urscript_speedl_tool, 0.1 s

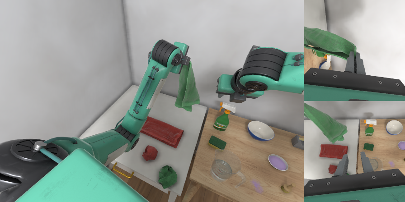R 265 328 389, 14 81 56, 97 0 -25, 32. L 147 300 593, 49 49 72, 27 -87 40, 3. Base. Head 34 42. Camera 1589, 0 67 74, 100 0 0

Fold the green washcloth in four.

speedl(in_tool([0.002, -0.005, 0.003, -0.02, 0.01, -0.01]), a=5) # right
rq_move(180) # right
speedl(in_tool([0.005, -0.001, 0.002, 0.00, 0.00, 0.00]), a=5) # left
rq_move(254) # left
set_base([-0.230, 0.148, 0.14])
set_head([0.00, 0.00])
